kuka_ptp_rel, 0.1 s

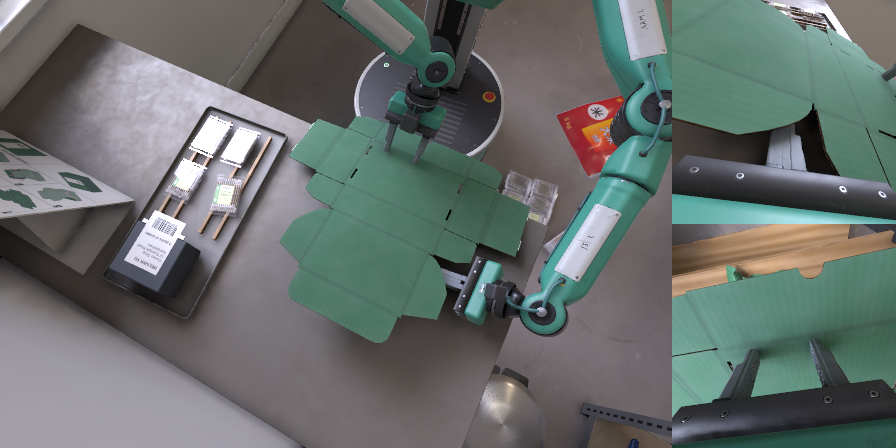R joints 115 3 -121 109 -103 63 -67, 535 48 792, 45 -4 -89, 7 100 -1, 60. L joints 84 29 -105 40 -11 79 -102, 770 199 800, -7 -91 -41, -100 7 1, 0. Torso joints 464. Base. Camera 967 138 1588, -26 -19 -95, -41 91 -7

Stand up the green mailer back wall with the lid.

R: PTP_REL {A1 0.49, A2 0.06, A3 0.35, A4 0.12, A5 0.16, A6 0.27, A7 -0.02}
R: GRIP(79.8)
L: PTP_REL {A1 0.24, A2 0.18, A3 0.03, A4 0.64, A5 -0.05, A6 -0.37, A7 0.27}
L: GRIP(0.1)
